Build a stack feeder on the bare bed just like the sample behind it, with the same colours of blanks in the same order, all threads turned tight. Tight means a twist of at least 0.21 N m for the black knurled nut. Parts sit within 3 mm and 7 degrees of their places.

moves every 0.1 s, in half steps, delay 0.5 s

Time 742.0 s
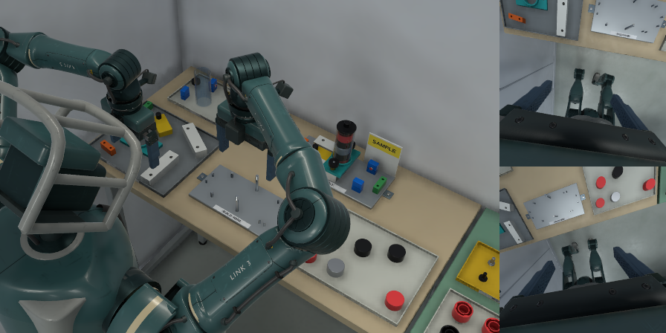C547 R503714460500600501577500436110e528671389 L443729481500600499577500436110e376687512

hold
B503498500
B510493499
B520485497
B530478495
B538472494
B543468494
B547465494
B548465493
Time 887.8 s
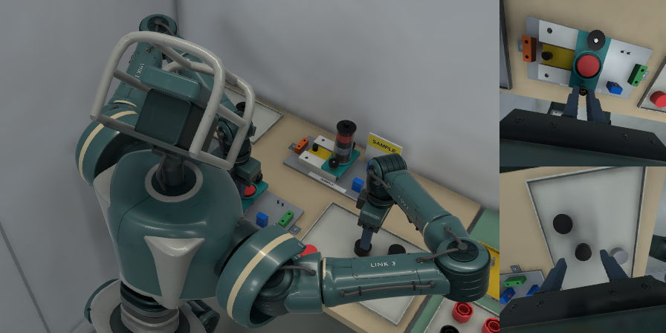C547 R574779465500600500450500413063e592707393 L497778494499600500581500441015e452704551

L500512500
L500512500
L500510500
L500510500
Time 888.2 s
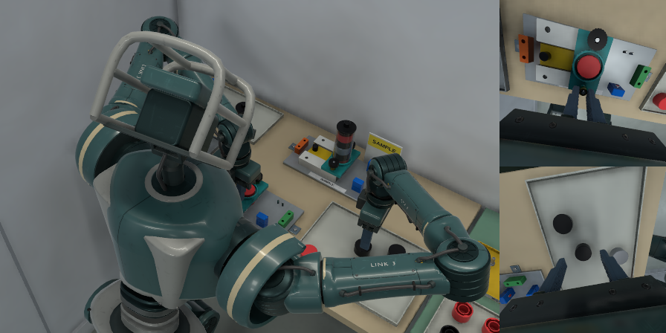C547 R574779465500600500450500413063e592707393 L497780494499600500581500441015e452706551

hold
hold
L500500500
hold
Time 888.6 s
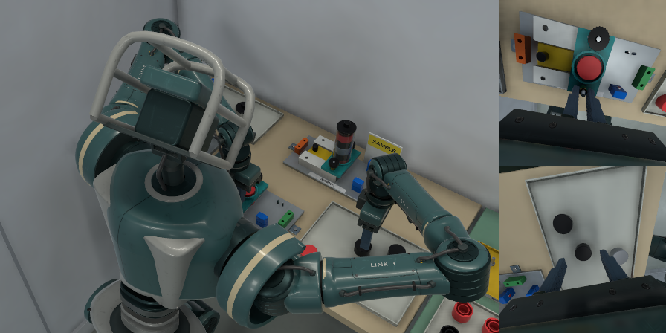C547 R574779465500600500450500413063e592707393 L497782494499600499581500441015e453707551

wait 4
L500500500500500500510
hold
hold
hold
L500492500
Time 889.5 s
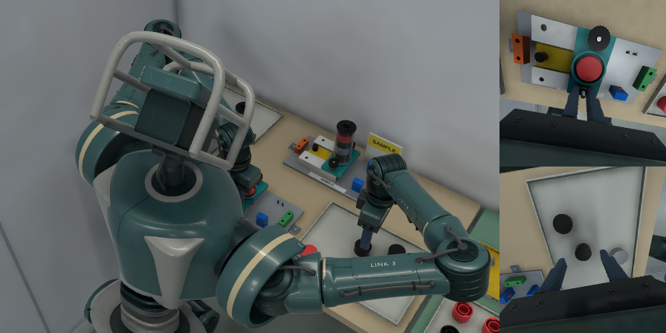C547 R574779465500600500450500413063e592707393 L497783494499600500581500441015e453707551

L500480500
L498466501
L497456504500496500500
L497454517500476500500
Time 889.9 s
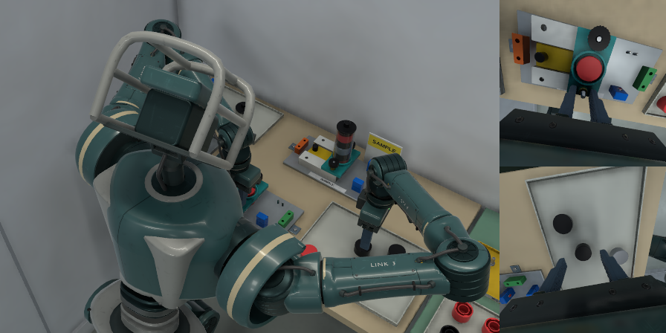C547 R574779465500600500450500413063e592707393 L497783494499600500581500441025e453707551

L493458537500442500500
L486464558500414500503e428482504
L480464577500400500500e410486502
L476464592500396500500e402496499
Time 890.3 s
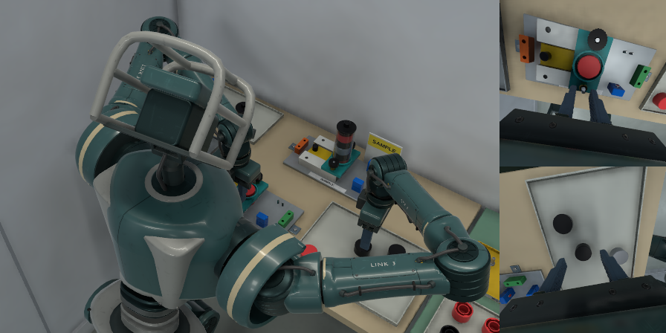C547 R574779465500600500450500413063e592707393 L497778494499600500581500441025e452705551

L474466602500392500500e402504495
L472468607502390499503
L471472610503392501500
L470474612503392501500
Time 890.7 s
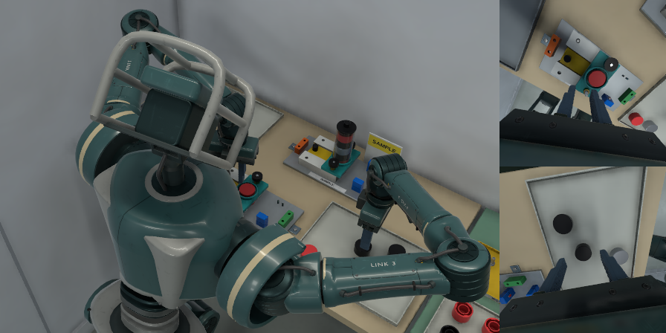C547 R574779465500600500450500413063e592707393 L495770503500600500599500483028e442701551

L468476618500390500500e444510485
L469478620502390499504
L469480620503392501500
L469484620503392501500
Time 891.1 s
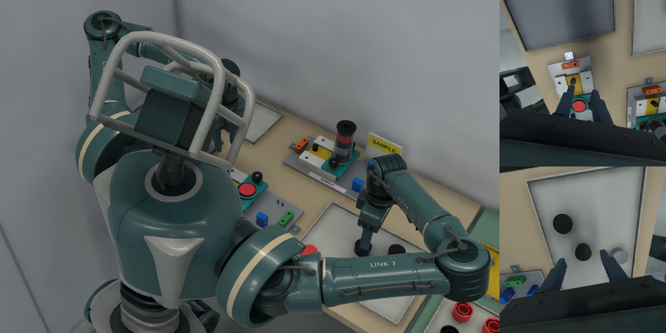C547 R574779465500600500450500413063e592707393 L489763523501600500582500557031e421702551

L468488622503390501500
L467492620503390501503e499494498
L469496620503390501500
L471500619503392501500
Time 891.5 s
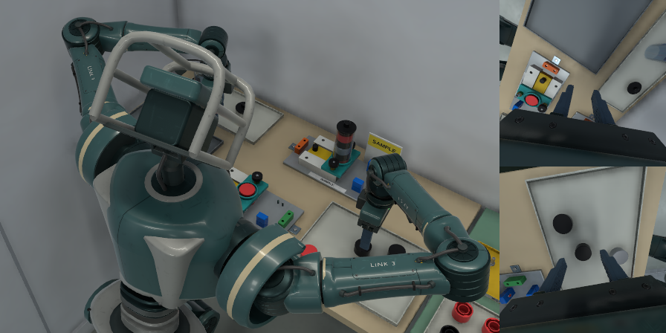C547 R574779465500600500450500413063e592707393 L483757550501600500508500600035e407705548

L472508616503392501500
L472514612504394500500
L473520609504392500500
L474532606504390500500e554500516
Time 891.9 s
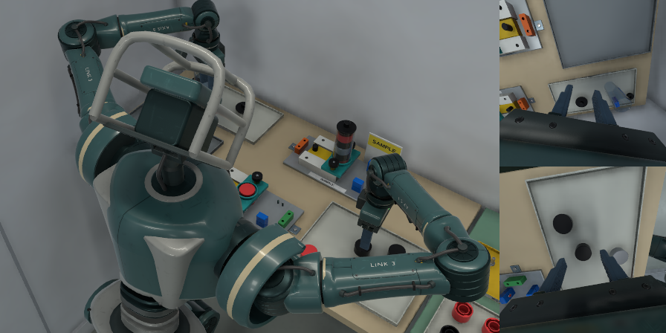C547 R574779465500600500450500413063e592707393 L477755572500600500442500581038e406706547

L477544598503392501500
L481558585503398501500
L485576570504404500500
L491582549504426500500
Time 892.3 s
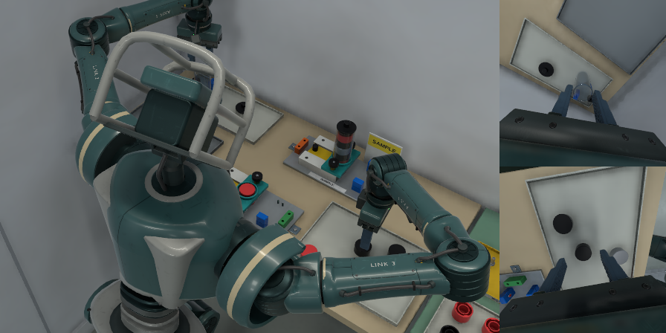C547 R574779465500600500450500413063e592707393 L471757596500600500401500516038e411705549

L495578527503460501500
L501560511503488501500
L502542504
L501524502
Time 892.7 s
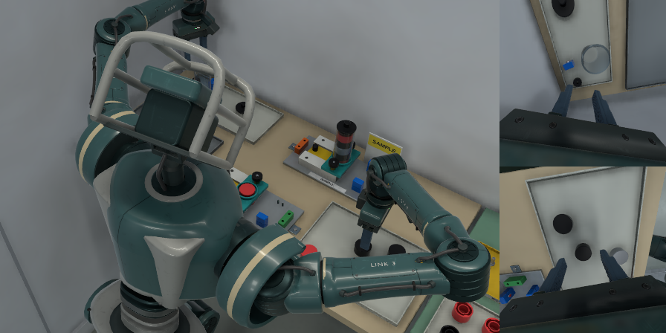C547 R574779465500600500450500413063e592707393 L466767615500600499418499443038e424707552

hold
L502504499
L502502499
L500502500
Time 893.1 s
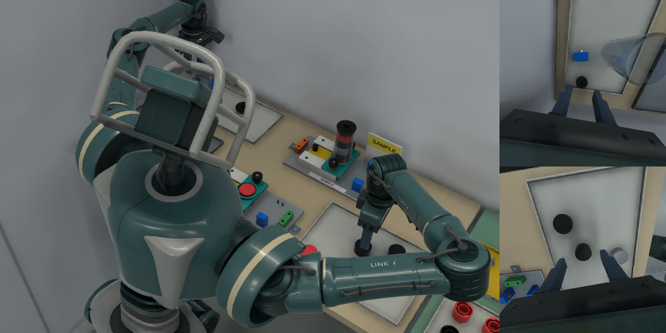C547 R574779465500600500450500413063e592707393 L465781621500600500436500423038e431715554

hold
hold
hold
L500510500
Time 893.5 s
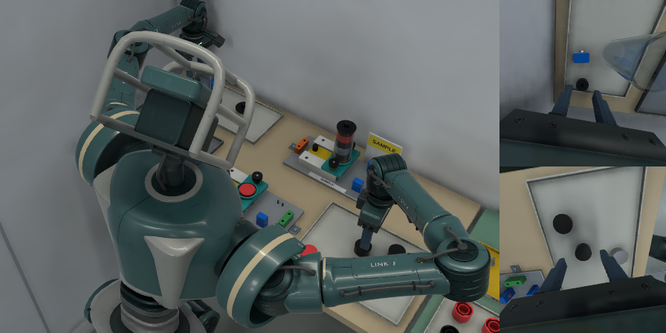C547 R574779465500600500450500413063e592707393 L466783621500600501436500423038e432717554

L500520500500500500495
L498530501
L499534503
L498530501
L500518500
L500508500
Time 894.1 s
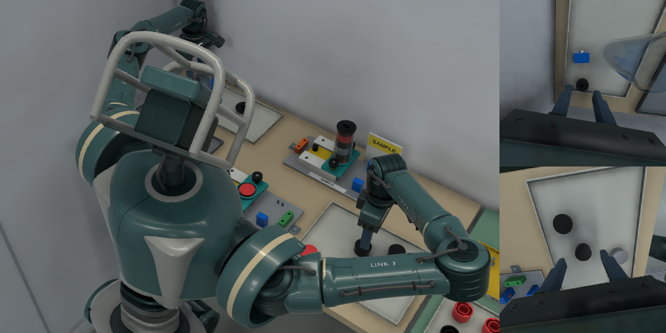C547 R574779465500600500450500413063e592707393 L465785621500600501436500423038e432718554

hold
hold
L500500500500500500487
hold
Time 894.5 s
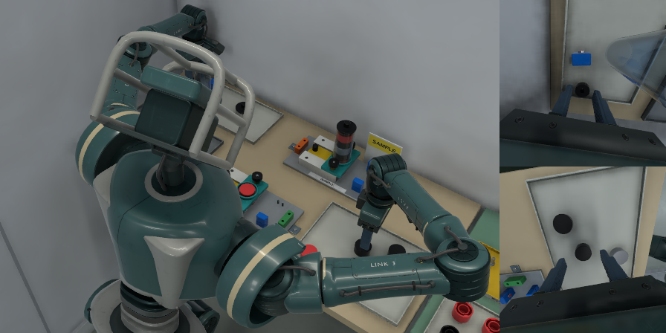C547 R574779465500600500450500413063e592707393 L465790621500600501436500423033e433720554

hold
hold
L500500500500500500492
hold
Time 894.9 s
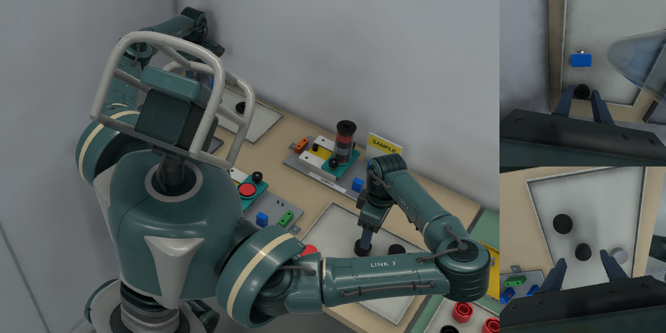C547 R574779465500600500450500413063e592707393 L465791621500600501436500423033e433721554

hold
L500486500
L500468500
L500438500
L502412495
L507392479500504500500
L512388456498508501500e453440485
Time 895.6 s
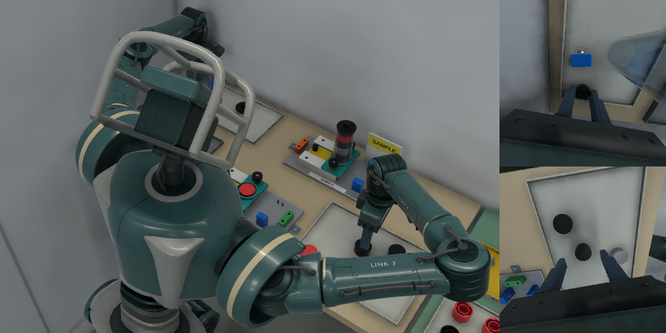C547 R574779465500600500450500413063e592707393 L465791621500600501436500423026e433721554

L520400428497512499500e440442482
L526422403497514499500
L530448383498516501500
L534464374498516501500
